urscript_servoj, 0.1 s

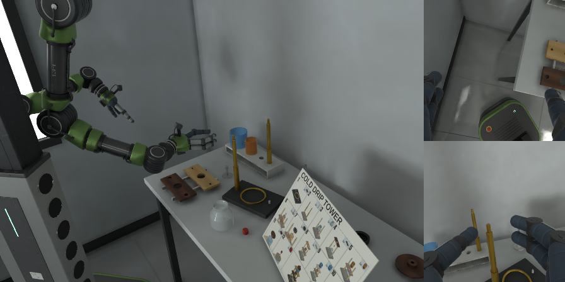R joints 81 -26 93 100 -67 -25, 291 -530 1041, 56 -83 -1, -83 -56 -1, 42, tips 0 -30 146, 12 29 146, -12 29 147. L joints -20 10 85 49 -87 67, 523 -56 998, 28 -29 -91, -59 -80 7, 126, tips 0 75 145, 12 -74 147, -12 -74 147. Torso joints 825. Base. Camera -876 -884 1690, 84 25 -48, 23 -97 -10
servoj([1.4119, -0.4617, 1.6200, 1.7534, -1.1694, -0.4385]) # right
rq_move(171) # right
set_thumb([0.000, -0.030, 0.146]) # right
set_index([0.012, 0.029, 0.146]) # right
set_middle([-0.012, 0.029, 0.147]) # right
servoj([-0.3548, 0.1787, 1.4818, 0.8467, -1.5261, 1.1704]) # left
rq_move(0) # left
set_thumb([0.000, 0.075, 0.145]) # left
set_index([0.012, -0.074, 0.147]) # left
set_middle([-0.012, -0.074, 0.147]) # left
set_torso([0.825])
set_base([0.000, 0.000, 0.0000])

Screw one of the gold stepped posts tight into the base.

servoj([1.3633, -0.4730, 1.7827, 1.5047, -1.0861, -0.0597]) # right
rq_move(166) # right
set_thumb([0.000, -0.031, 0.146]) # right
set_index([0.012, 0.030, 0.146]) # right
set_middle([-0.012, 0.030, 0.147]) # right
servoj([-0.3545, 0.1805, 1.4793, 0.8469, -1.5259, 1.1698]) # left
set_base([0.000, 0.000, -0.0001])
